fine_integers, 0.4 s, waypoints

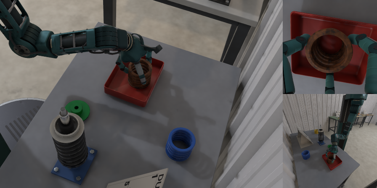R 413 -315 61, 20 -19 -96, -98 -9 -19, 79, tips 0 -50 152, 42 24 153, -39 23 152. Base. Camera -132 -818 986, 43 38 -82, 73 -67 7
41267,-31495,6073,22760,-21123,4443,7914,0,-5038,15229,4176,2411,15321,-3898,2250,15243,0,0,0

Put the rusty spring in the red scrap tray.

41148,-31466,8653,22756,-21117,4482,8617,0,-5422,15231,4514,2633,15323,-4233,2486,15281,10,0,5
